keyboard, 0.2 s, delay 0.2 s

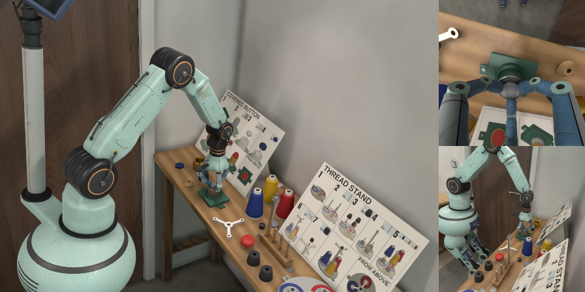R 57 995 1328, 0 100 0, -24 0 97, 26, tips 0 -24 132, 18 9 132, -17 9 132. Base. Camera 1051, 4 52 85, 100 -8 0

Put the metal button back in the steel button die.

> r1 z5 thumb 0 -8 2 index 7 6 3 middle -9 5 3
